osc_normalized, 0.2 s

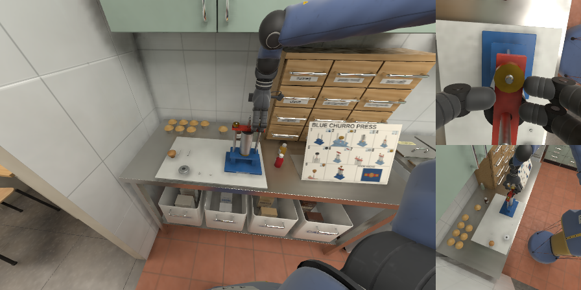R 644 -330 265, 0 -1 -100, -94 35 0, 25, tips 0 -25 158, 15 24 160, -15 22 160. Base. Head -14 40. Camera 139 -26 633, 74 -18 -65, -24 -97 0

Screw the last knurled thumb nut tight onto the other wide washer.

[-0.045, -0.085, 0.003, 0.006, -0.002, 0.129, 0.68, 0.000, 0.001, 0.006, 0.000, 0.001, 0.007, 0.000, 0.006, 0.003, 0.002, 0.001, 0.003, 0.000, 0.000]
